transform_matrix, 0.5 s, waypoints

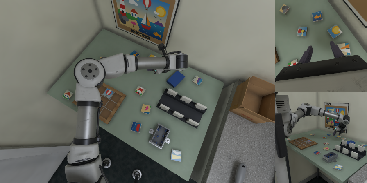R 848 -43 915, 30 53 -79, 87 -50 -1, 60. Base. Camera 428 -94 1561, 34 12 -93, 31 -95 -1
matrix: 0.402 0.867 0.295 0.848 0.685 -0.499 0.531 -0.043 0.607 -0.011 -0.794 0.915; gripper: 0.060
base: 0.000 0.000 0.000

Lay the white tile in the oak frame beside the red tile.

matrix: 0.436 0.819 0.374 0.909 0.621 -0.574 0.534 -0.097 0.652 -0.001 -0.758 0.894
